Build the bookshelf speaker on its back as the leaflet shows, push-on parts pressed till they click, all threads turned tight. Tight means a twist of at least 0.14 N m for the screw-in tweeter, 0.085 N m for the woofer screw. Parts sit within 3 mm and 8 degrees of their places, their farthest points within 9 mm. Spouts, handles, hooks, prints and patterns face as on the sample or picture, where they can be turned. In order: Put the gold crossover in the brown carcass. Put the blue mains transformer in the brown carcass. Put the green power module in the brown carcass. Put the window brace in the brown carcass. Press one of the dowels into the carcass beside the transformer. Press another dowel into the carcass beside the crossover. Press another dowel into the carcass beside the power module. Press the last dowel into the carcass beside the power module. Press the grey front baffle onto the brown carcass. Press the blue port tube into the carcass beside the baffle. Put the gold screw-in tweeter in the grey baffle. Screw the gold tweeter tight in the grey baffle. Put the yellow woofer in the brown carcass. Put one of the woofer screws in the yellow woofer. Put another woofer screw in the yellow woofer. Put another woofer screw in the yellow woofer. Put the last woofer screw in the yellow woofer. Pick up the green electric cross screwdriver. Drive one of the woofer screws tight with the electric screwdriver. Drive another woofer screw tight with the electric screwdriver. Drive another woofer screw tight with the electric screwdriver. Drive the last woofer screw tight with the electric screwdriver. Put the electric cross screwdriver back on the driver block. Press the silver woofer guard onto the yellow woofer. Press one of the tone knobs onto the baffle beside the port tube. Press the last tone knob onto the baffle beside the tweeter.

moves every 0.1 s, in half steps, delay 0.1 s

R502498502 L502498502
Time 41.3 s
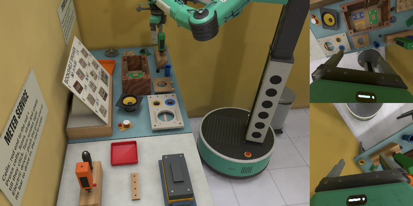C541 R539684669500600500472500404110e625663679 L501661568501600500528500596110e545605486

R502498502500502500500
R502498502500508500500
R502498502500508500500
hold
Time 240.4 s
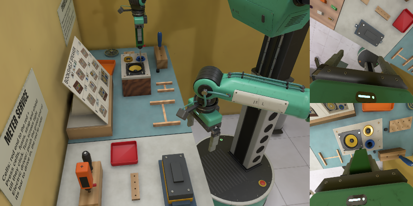C541 R475667581499600499488500599042e527583654 L536661394501600500453500588110e625605366

R502506500
hold
hold
hold
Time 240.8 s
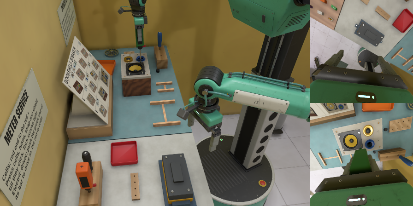C541 R475667581499600500488500599042e527584653 L536661394501600500453500588110e625605366

hold
R502508500
R504510499
hold
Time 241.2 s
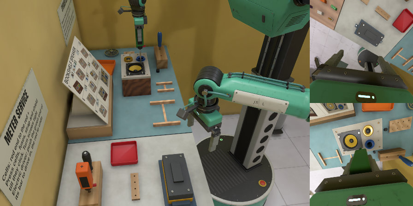C541 R475667581499600500488500599042e527584653 L536661394501600500453500588110e625605366

R502510500
hold
R502510502
R502512502
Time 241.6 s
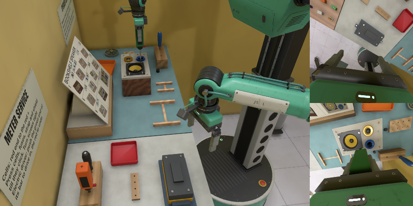C541 R475668581499600500488500599042e527585653 L536661394501600500453500588110e625605366

hold
hold
R502512500
hold
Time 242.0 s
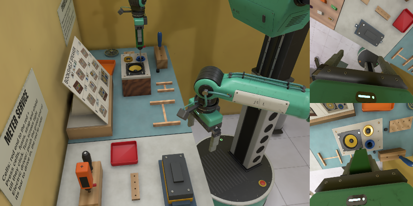C541 R475668581499600500488500599042e527585653 L536661394501600500453500588110e625605366

hold
R502512502
R502512502
hold
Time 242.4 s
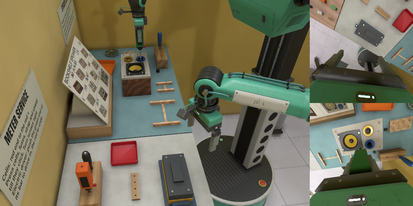C541 R475668581499600500488500599042e527585653 L536661394501600500453500588110e625605366

R504512499
R502512500
R502512500
hold
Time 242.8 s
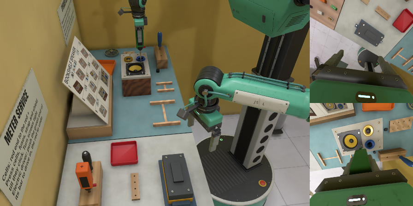C541 R475669581499600500488500599042e527586653 L536661394501600500453500588110e625605366

hold
hold
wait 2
R502504502498494500500
R502496502498488500500
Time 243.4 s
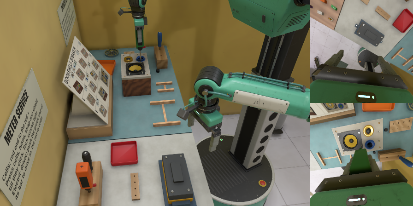C541 R475669581499600500487500599042e527586653 L536661394501600500453500588110e625605366

R502492500498490500500
R504488499
R504488499
hold
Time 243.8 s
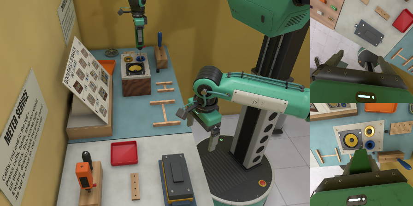C541 R475668581499600499481501598042e527584653 L536661394501600500453500588110e625605366

hold
hold
hold
hold
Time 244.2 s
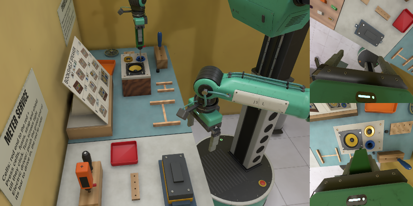C541 R475668581499600499481501598042e527584653 L536661394501600500453500588110e625605366

hold
R504496501
hold
hold
hold
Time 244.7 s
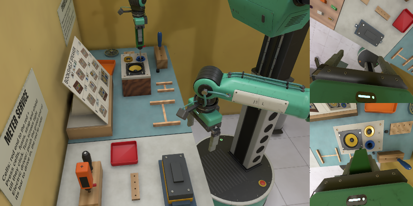C541 R475668581499600499481501598042e527583654 L536661394501600500453500588110e625605366

R502480500
R503462495
R507458476
R510466453
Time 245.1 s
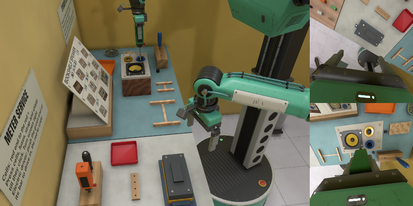C541 R475663581499600499481500598042e527581654 L536661394501600500453500588110e625605366

R512478424
R513490403
R512502405
R510512424
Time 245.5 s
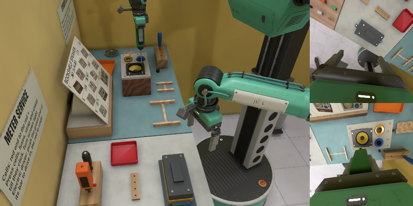C541 R477660563499600499481500598042e523598647 L536661394501600500453500588110e625605366

R508520455
R508524482
R505516497
hold
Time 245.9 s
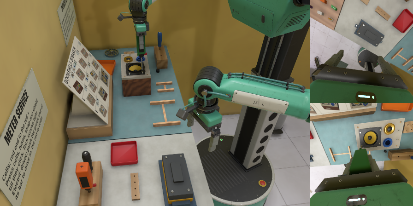C541 R478665554499600499481500598042e520610639 L536661394501600500453500588110e625605366

hold
hold
R502502500
R502506502500502500500
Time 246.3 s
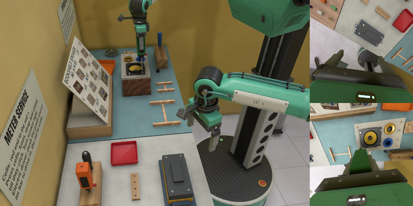C541 R478665555499600499481501598042e520610638 L536661394501600500453500588110e625605366

R504508501
R502506500
R502506500
R502506500
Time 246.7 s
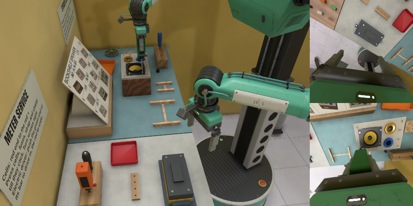C541 R478667555500600500482500598042e520611638 L536661394501600500453500588110e625605366

R502508500
hold
hold
hold
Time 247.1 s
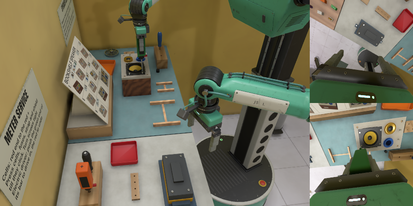C541 R478667555499600500482500598042e520611638 L536661394501600500453500588110e625605366

R502508502
R502510500
R502510500
R502510500
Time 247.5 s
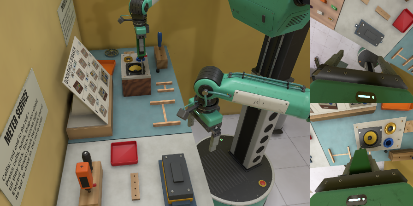C541 R478668555499600500482500598042e520611638 L536661394501600500453500588110e625605366

R502512502
hold
hold
R502512500
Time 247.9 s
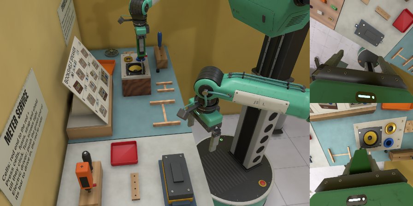C541 R478668555499600500482500598042e520611638 L536661394501600500453500588110e625605366

R502512500
hold
R502512502
R502512502
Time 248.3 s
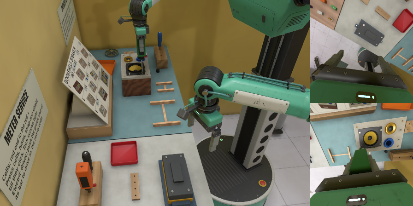C541 R478668555499600500482500598042e520612638 L536661394501600500453500588110e625605366

R502512500
R502512500
R502514500
hold
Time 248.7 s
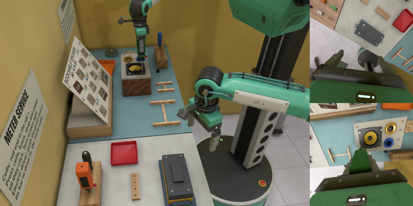C541 R478669555500600500482500598042e520612638 L536661394501600500453500588110e625605366

hold
R502514502
hold
hold
hold
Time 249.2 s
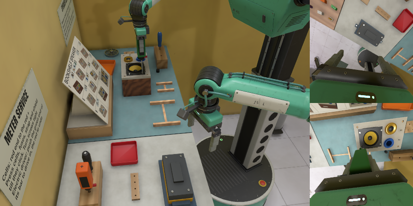C541 R478669555499600500481500598042e520612638 L536661394501600500453500588110e625605366

hold
hold
hold
hold
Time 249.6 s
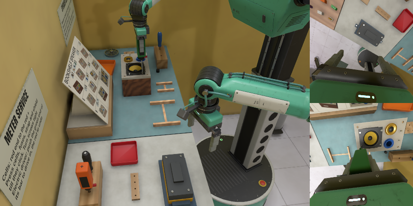C541 R478669555499600500480500598042e520612638 L536661394501600500453500588110e625605366

R502506500498496500500
R502496502498490500500
R502492502498492500500
R502488500
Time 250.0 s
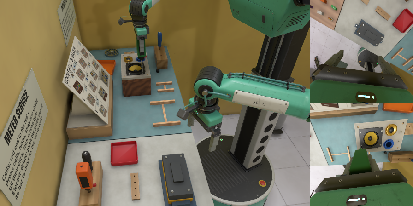C541 R478669555500600500477500597042e520611638 L536661394501600500453500588110e625605366

R504488499
hold
hold
hold
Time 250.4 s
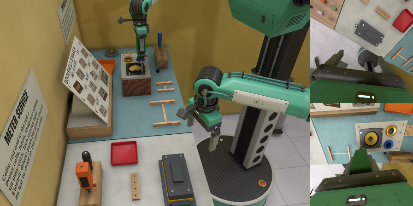C541 R478668555499600499475501597042e520610638 L536661394501600500453500588110e625605366

R500484500
R498470500
R489464498
R475466497
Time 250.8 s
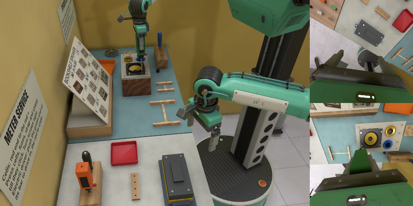C541 R478665555499600499475501597042e520609638 L536661394501600500453500588110e625605366

R452474494
R435488492
R439502493
R454514494
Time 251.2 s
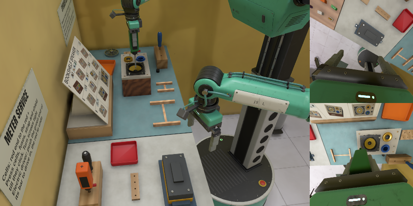C541 R467660553500600499475501597042e515611634 L536661394501600500453500588110e625605366

R477520497
R494520499
R502512502500500502500
hold
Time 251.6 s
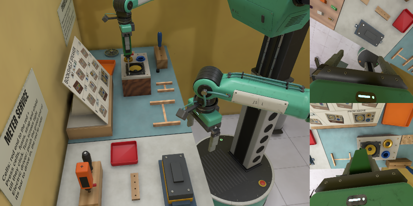C541 R460665552500600499475501597042e514614630 L536661394501600500453500588110e625605366

hold
hold
R502500500
R502504500
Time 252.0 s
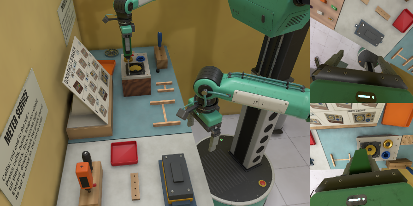C541 R460666553499600499475500597042e514614630 L536661394501600500453500588110e625605366

R502506500
R502506500
R502506500
R502508500
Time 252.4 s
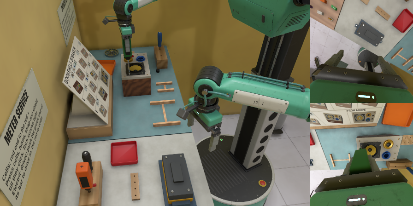C541 R460667553499600500475500597042e514615629 L536661394501600500453500588110e625605366

hold
hold
R502508500
R502510500
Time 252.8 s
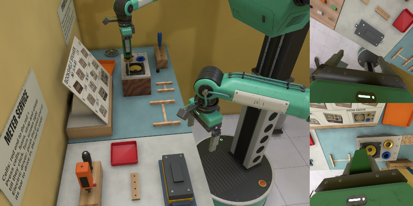C541 R460667552499600500475500597042e514615629 L536661394501600500453500588110e625605366

R502512502
hold
R502512500
R502512500
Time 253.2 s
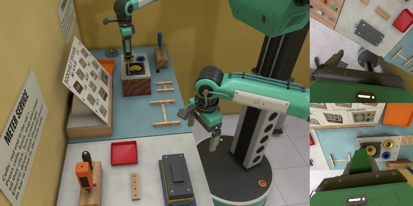C541 R460668552499600500475500597042e514615629 L536661394501600500453500588110e625605366

hold
R502512502
R502512502
R502514502
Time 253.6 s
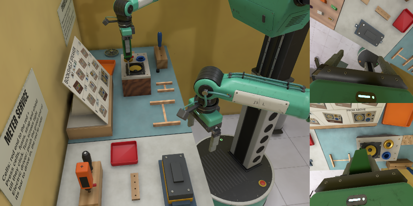C541 R460668552499600500475500597042e514615629 L536661394501600500453500588110e625605366

hold
R502514500
hold
hold
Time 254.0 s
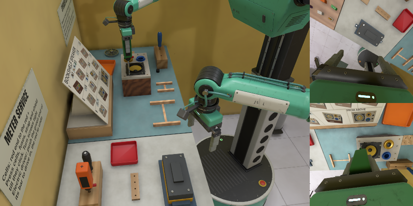C541 R460668552499600500475500597042e514615629 L536661394501600500453500588110e625605366

R502514502
R502514502
hold
R502514500
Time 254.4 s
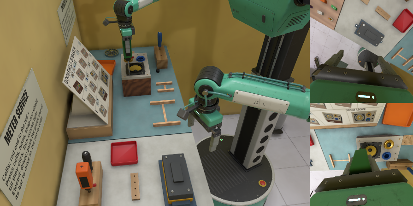C541 R460669552499600500475500597042e514615629 L536661394501600500453500588110e625605366

hold
hold
hold
hold
hold
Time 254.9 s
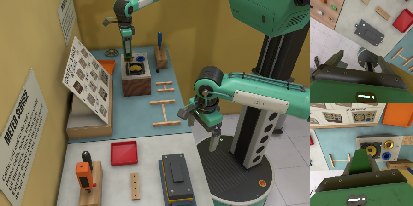C541 R460669552499600500475499597042e514615629 L536661394501600500453500588110e625605366

hold
hold
hold
R502504502498498500500
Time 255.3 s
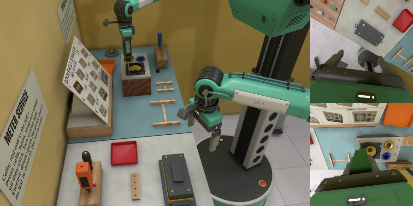C541 R460669552499600500473499596042e514615629 L536661394501600500453500588110e625605366

R502496502498490500500
R502492502
R502488500
R502488500
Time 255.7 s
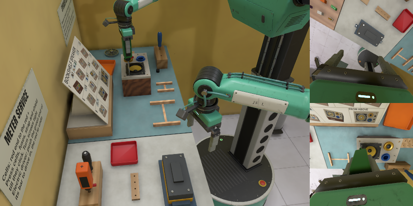C541 R460669553500600500469500595042e514615629 L536661394501600500453500588110e625605366

hold
hold
hold
R502480502
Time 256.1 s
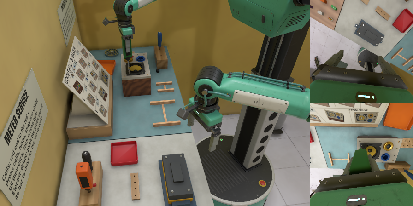C541 R460668552499600500469500595042e514614629 L536661394501600500453500588110e625605366

R501462506
R501458524
R500466547
R495478577
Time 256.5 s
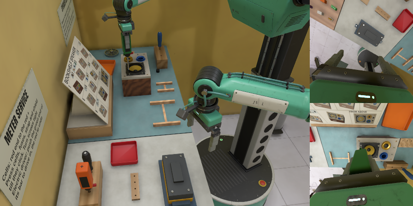C541 R460662555499600500469500595042e514611632 L536661394501600500453500588110e625605366

R491490598
R492502594
R494512573
R497520544
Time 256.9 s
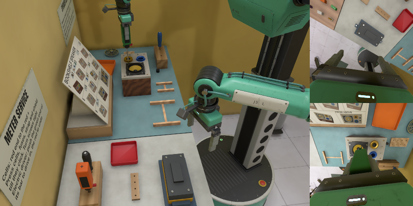C541 R458660573499600499469500595042e520599644 L536661394501600500453500588110e625605366

R502524516
R503514503
hold
hold
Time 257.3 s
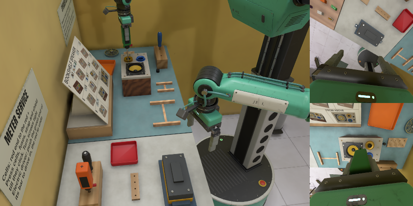C541 R457665579499600500469500595042e522597646 L536661394501600500453500588110e625605366

R504496501
hold
R502502500
R504506499
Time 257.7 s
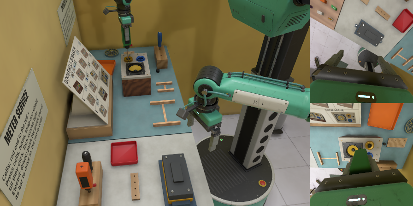C541 R457665579499600500469500595042e522597646 L536661394501600500453500588110e625605366

R504506499
R504506499
R504506499
R502508500
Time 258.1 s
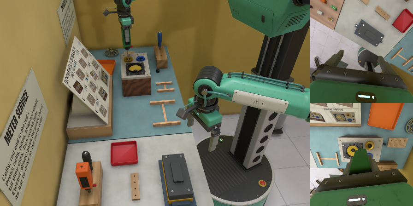C541 R457667579499600500469500595042e522598646 L536661394501600500453500588110e625605366

hold
hold
hold
hold
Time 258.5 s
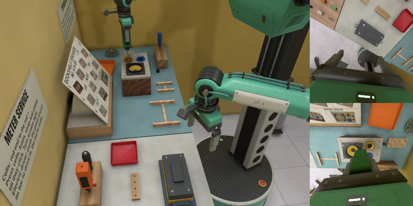C541 R457667579499600500469500595042e522598645 L536661394501600500453500588110e625605366

hold
R504508501
R504510501
hold
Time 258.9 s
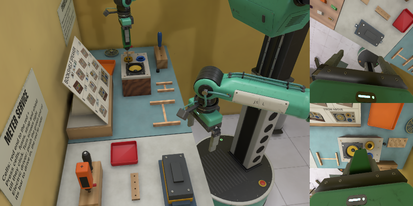C541 R457667579499600500469500595042e522598645 L536661394501600500453500588110e625605366

R502512500
hold
R502512500
hold
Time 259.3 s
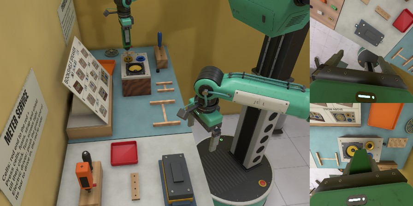C541 R457667579499600500469500595042e521598645 L536661394501600500453500588110e625605366

R502514502
hold
hold
R502514502
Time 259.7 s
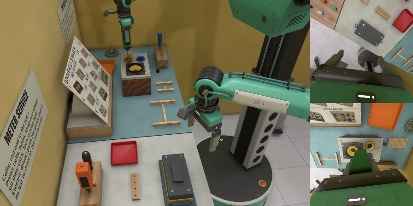C541 R457668579499600500469500595042e521599645 L536661394501600500453500588110e625605366

R502516502
hold
hold
R502516500
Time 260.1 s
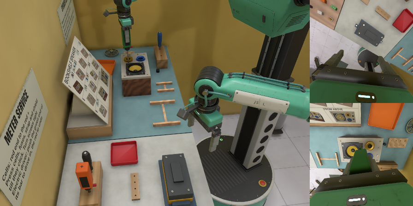C541 R457668579499600500469500595042e522599645 L536661394501600500453500588110e625605366

hold
R502516502
R502516502
hold
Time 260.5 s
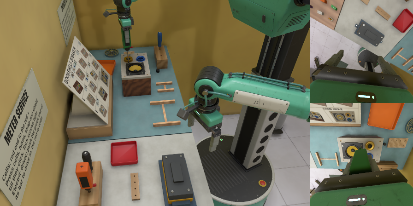C541 R457668579500600500469500595042e521599645 L536661394501600500453500588110e625605366

hold
hold
hold
hold
